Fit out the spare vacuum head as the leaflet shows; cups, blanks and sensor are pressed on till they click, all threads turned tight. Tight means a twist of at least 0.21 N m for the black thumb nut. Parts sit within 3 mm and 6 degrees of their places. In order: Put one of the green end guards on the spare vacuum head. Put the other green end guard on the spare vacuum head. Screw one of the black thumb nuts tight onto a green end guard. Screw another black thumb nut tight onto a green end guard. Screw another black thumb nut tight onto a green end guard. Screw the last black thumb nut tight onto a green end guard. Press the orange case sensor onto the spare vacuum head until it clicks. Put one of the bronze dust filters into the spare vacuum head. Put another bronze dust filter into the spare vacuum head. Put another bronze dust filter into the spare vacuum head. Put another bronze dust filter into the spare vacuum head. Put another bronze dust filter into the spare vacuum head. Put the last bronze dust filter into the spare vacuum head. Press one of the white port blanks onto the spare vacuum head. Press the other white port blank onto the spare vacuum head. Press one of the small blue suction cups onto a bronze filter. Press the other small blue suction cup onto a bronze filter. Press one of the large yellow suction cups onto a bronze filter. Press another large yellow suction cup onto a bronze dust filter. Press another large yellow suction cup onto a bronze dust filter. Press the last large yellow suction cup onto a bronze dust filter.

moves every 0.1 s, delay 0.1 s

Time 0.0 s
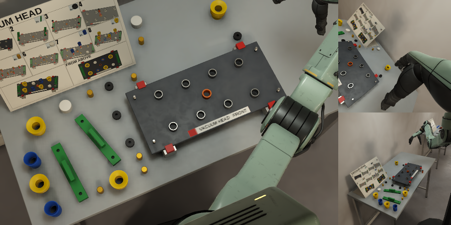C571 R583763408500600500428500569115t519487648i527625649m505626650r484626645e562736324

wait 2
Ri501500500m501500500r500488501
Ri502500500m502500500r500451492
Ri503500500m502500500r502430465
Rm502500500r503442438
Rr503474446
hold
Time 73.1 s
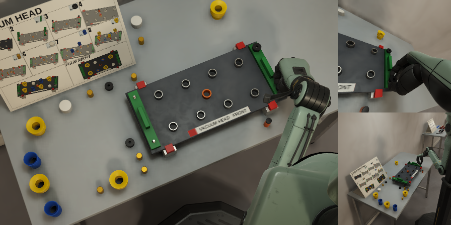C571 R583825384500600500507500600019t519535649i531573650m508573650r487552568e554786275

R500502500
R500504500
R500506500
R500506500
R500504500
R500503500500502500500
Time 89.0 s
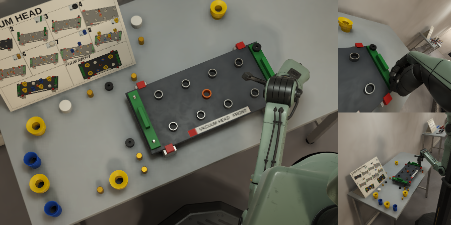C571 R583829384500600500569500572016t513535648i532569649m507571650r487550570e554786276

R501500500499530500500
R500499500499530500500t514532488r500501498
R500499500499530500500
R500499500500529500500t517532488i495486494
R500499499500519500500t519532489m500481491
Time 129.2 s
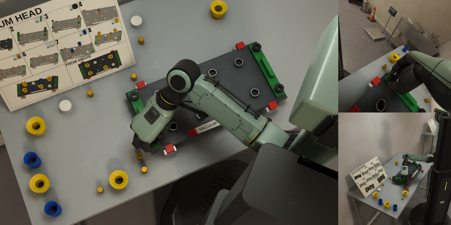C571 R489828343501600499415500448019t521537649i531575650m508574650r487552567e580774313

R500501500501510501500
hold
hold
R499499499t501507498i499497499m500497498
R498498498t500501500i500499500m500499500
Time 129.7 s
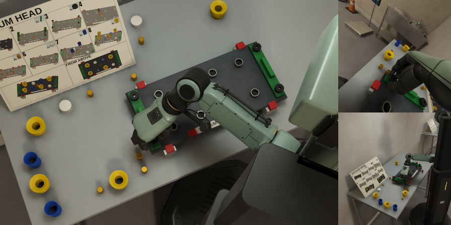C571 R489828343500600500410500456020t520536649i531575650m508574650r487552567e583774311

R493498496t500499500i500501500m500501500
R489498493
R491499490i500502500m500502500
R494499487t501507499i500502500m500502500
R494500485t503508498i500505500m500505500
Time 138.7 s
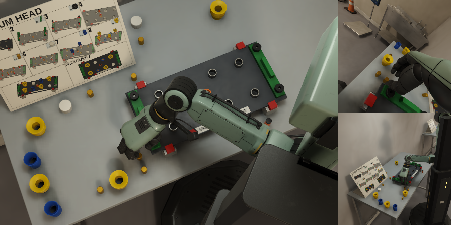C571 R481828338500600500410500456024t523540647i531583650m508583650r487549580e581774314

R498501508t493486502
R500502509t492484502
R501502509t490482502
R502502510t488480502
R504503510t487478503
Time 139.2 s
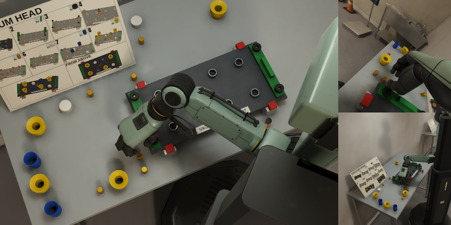C571 R480828340500600499410500456023t523541646i531583650m508583650r487549580e579774315

R506503510t487475503
R507502510t486472503
R509502507t490469503
R502499501500500500500t490466503
Rt491463503
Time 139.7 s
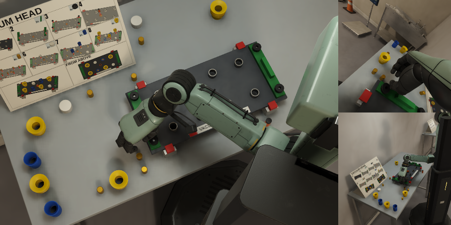C571 R479828342499600500410499457030t514534648i531583650m508583650r487549580e578774315

Rt496469501
Rt504492500
R499501499t508516500
R498501498t508522500
R499500499t506519499
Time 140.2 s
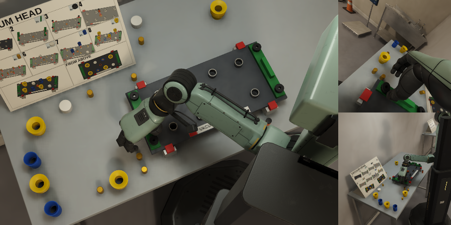C571 R480828342500600500410499456050t513514649i531583650m508583650r487549580e578774315

R501499500t507519499
R507498507500500500500t508520498
R511496512501499500500t509520498
R508490508t507515498
R505485502t505508499
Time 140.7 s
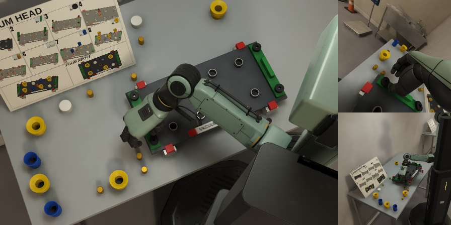C571 R484826346499600500411499455027t522537647i531583650m508583650r487549580e579774314

R509489496t500497500
R514496491t497492501
R511501491t496491501
R506505495500499500500
R502511498500493500500
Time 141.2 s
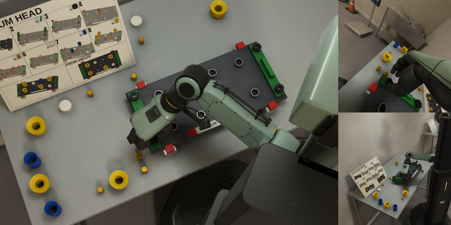C571 R489824343499600501411500455033t520530648i531583650m508583650r487549580e583774311

R500516500499487500500
R499511501499490499500
hold
R500500500
hold
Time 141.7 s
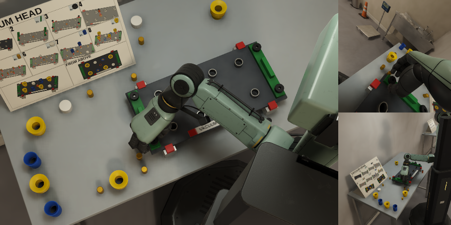C571 R488828343500600500417500444034t519530648i531583650m508583650r487549580e580774313

R501500500500499500500t500501500i499499500m500499500
R500501501501494500500t500504500i499496500m500495500
R500501501501489500500
R501500500500487500500i500496500m500495500
R501500500500486500500t500498500i500496500m500495500
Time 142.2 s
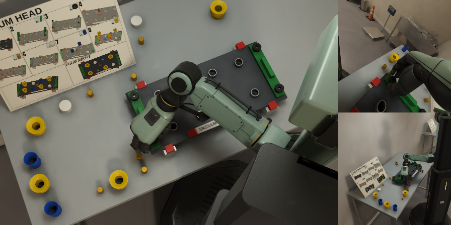C571 R489829343500600501426500433026t520533648i530579650m508578650r487549580e577774316

R500500500500486500500i500496500m500495500
R500500500500488500500i500496500m500495500
R500500500500493500500i500496500m500501500
R500500500t500503500i500499500m500498499
Rt501513497i499495498m499494497r500500498
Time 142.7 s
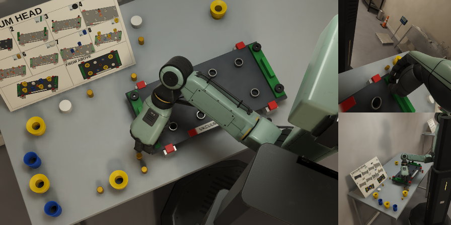C571 R489829343499600501439500421024t519531648i531575650m508575650r487549580e573774319

Rt502524493i498490496m499488495r500500496
Rt503526491i498487495m499487494
Rt503526492i498487496m500486495r500500496
R500499500500499500500t504527491i498486495m500487494r500500497
R500499500500502500500t504530490i498485495m499485494r500500497
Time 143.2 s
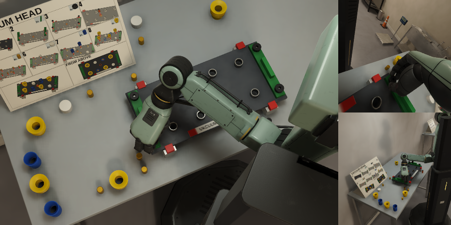C571 R489829343499600501439500421018t519535648i530574649m508572649r487549574e572774319

R501500500500513500500t504530489m499485493r500501497
R501500500500524500500r500501497
R500500499500529500500r500501497
R500500499500530500500
R500500500501530500500t509530489r500501497
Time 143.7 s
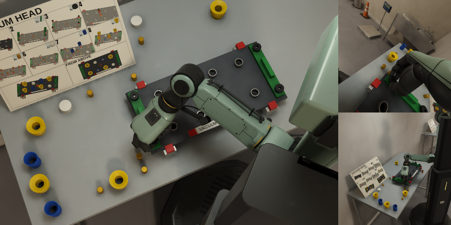C571 R489829343500600500412500452017t514536647i531571649m509573650r487550570e582774312

R500500501501530501500
R500500501501529501500t513530490m498482492r500501498
R500500501500528500500
R500500501500527500500t516530489
R500500502501525501500
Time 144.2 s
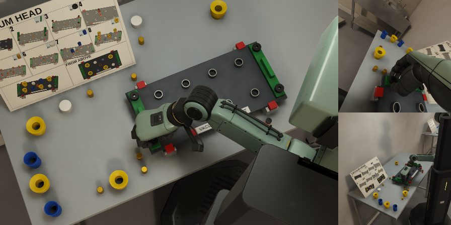C571 R489829343501600500400501504016t510537647i531570649m508573650r487551567e595772307

R500499501501520501500t519530489m499482491
R500499501501511500500
hold
R500499498500501500500t520530489i497486495m498485493
hold
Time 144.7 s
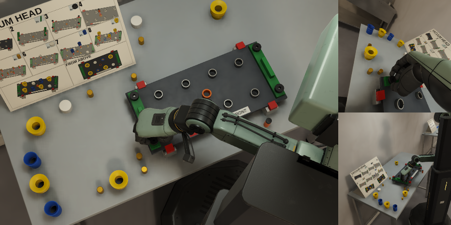C571 R489829344500600501402500521015t512537647i531571649m508571649r487551567e598771307

R501500498t513518495i498492497m499491496
Rt502503500i499498500m501500500
R500501498t499499500i499500500m501502501
Rm501502500
Rt501499500i500501500
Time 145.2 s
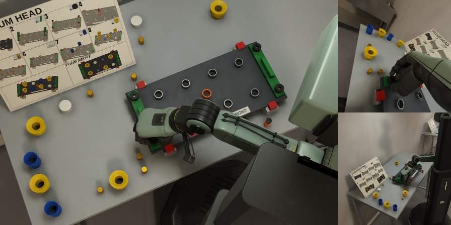C571 R488829343499600501402499522018t510535647i531573650m508572649r487551567e599771307

Rm501501500
R501500499t502496500i501504500m501504500
Rt506492501i500509500m501511500r500498505
R500495499t507489501i500513500m500516500r500499506
R501483500t506490501i499513500m499515500r500499506
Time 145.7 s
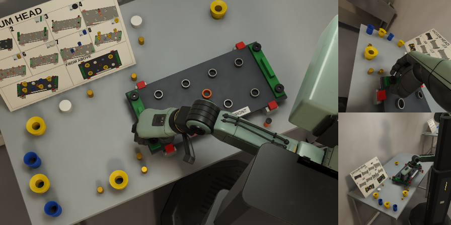C571 R489828343500600501402500522036t515527648i531582650m509583649r487550571e599771307

R506475501m499508500r500499507
R517474504r500499506
R523480505t501499500
R521494504r500500502
R514504503
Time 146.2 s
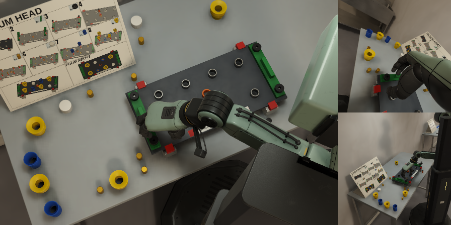C571 R497818345499600501402499522051t519521648i531591650m508591649r487549579e603769302

hold
hold
R500501500
hold
Ri500501501m500499500
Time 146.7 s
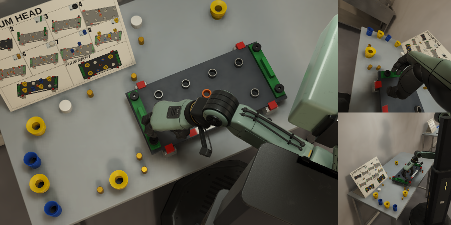C571 R498819345500600501402500522051t519521648i531591650m508591649r487549579e604768301

Rt500494502i498508502m499490496
Rt500482502i494518502m498471479
Rt500474500i494528499m499467460
Rt501474498i493524497m501477453
Rt501483497i494515496m501489468
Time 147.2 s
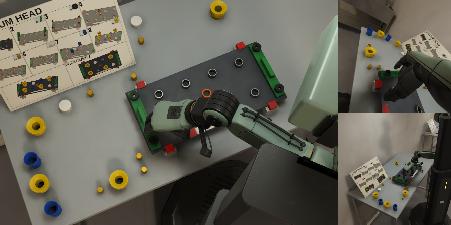C571 R499819345500600501402500522073t519495649i524620650m507556608r487549579e604768301

Ri496505498m501499484
Rt500497499m500498492
Rm500500495
hold
R500499500t500506501i499498500
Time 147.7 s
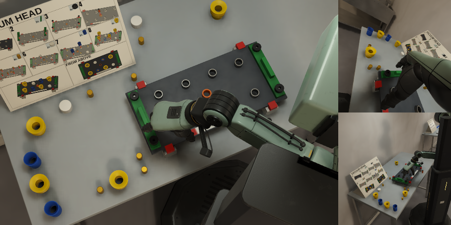C571 R499819345500600501402500522081t519487647i520622649m507553590r487549579e604768301

R504494501500505500500t500510501i499495500
R510489503500511500500t500512501i500493500
R517491504500516500500t500511500i500494499
R521494504500518500500t500510500i500495498
R523497505500518500500t500510500i500494499
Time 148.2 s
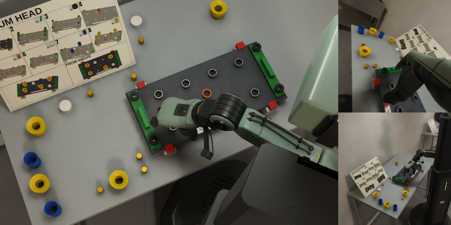C571 R505815346500600500409500543059t520504648i520610650m507553589r487549579e611765299

R524499506500519499500t500511500i500492500
R524500505500519499500t500511500i500490500
R523501505501518499500t500511500i500490500
R523500506501519499500t500510500i500490500
R524500506501519500500t500509500i500490500
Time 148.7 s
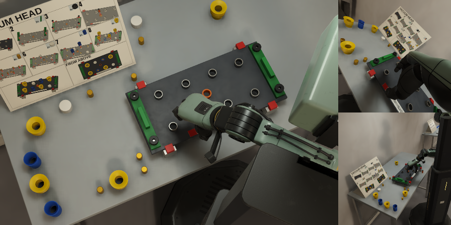C571 R518814349500600500430500572035t520520649i520596650m507553589r487549579e622760298

R524501505501519500500t500502500i500494500
R523501505500518499500t500504499i500493499m500500499r500500499
R523500506500518499500t500498500i499500500m500500501r500500501
R523500506500519499500t500501500i500497500m500500501
R523501505501519499500t500504500i500495500m501500500r500499500
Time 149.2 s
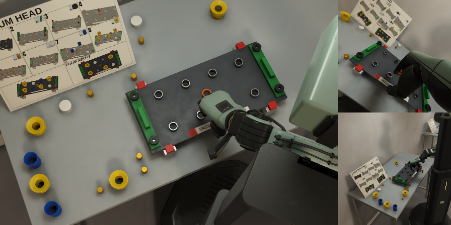C571 R531814352500600499460500592028t520524648i519590650m508552590r487549580e630756300

R523502505501519499500t501518497i502482497m500500497r500500497
R524502505500519499500t500500501i500500501m500500501r500500499
R524502505500519499500t499496501i499504501m500500501r500500501
R523502505500519499500t499492501i499507501
R523503505500518499500
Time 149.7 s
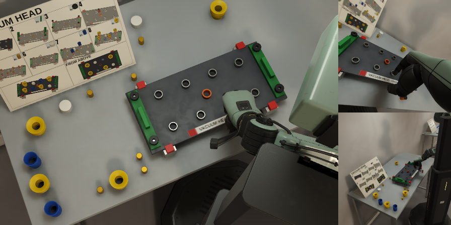C571 R544815355500600500496500600023t519527649i520585650m508552589r487548580e633754302

R523503506500518499500
R523504505500519499500
R523505505500519499500
R523505505500519499500
R522505505500519499500
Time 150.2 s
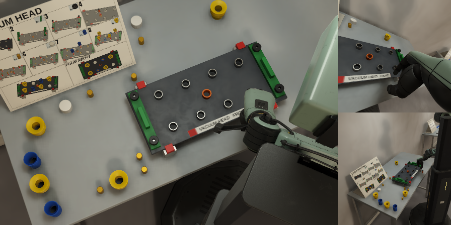C571 R557817357500600499531501595023t519527648i520585650m508552589r487548580e631753294

R522506505500518499500
R522508505500518499500
R521509505500519499500
R520511505501519499500
R519513505501519500500
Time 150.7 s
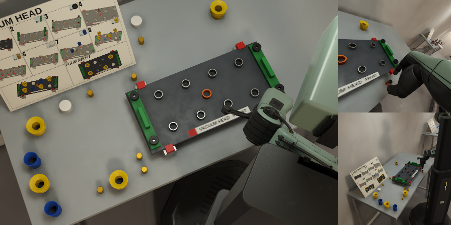C571 R569822360500600499563500578023t519527648i520585650m508552589r487548580e621755282

R517516504500518500500
R513518503500518499500
R509519502500516499500
R505518502500513499500
R502512501500508499500
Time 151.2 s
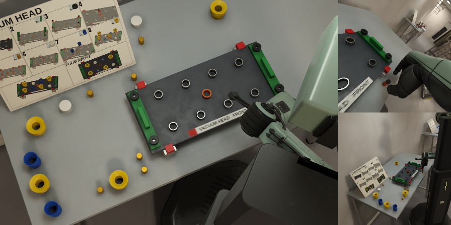C571 R576832361500600499584500554023t519527648i520585650m508552589r487548580e610760279

R500504501500503500500
R500500500
hold
Rt500501500
R500504500t500504500i500496500
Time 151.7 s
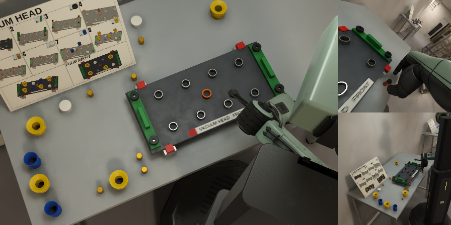C571 R576833361500600499585500552023t519527648i520585650m508552589r487548580e609760280

R500509500
R500512500t500504500i500496500
R500513500t500503500i500496500
R500511500t500503500i500496500
R500507500t500503500i500496500
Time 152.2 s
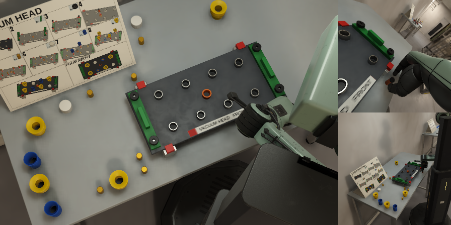C571 R576839361500600499585500552015t519532648i520580650m508552589r487548580e608761281

R500504500t500503500i501496500
Rt500503500i501496500
Rt500503500i501496500
Rt500503500i500496500
Rt500503500i500496500
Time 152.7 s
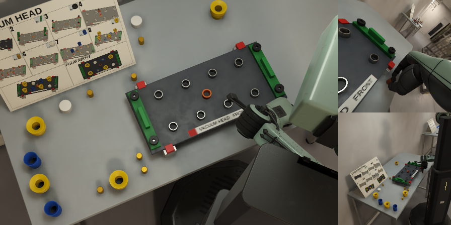C571 R576840361500600499585500552007t520537648i521574650m508552589r487548580e608761281

Rt500503500i500496500
Rt500501500i500499500
Rt500507498i501492497m500500498r500500498
Rt501515496i502486495m500500496r500500496
Rt502518494i503483493
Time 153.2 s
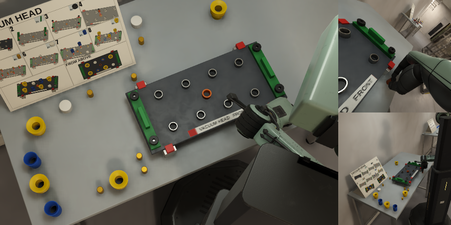C571 R576840361500600499585500552004t519538648i521570650m508553587r487548578e608761281

R500499500i503484494m500500496r500500496
R499490501501498500500t502518494i503483494m500500496r500500497
R497478501501495500500m500500496r500500497
R491468503500491500500m500500496r500501497
R483461507499488500500
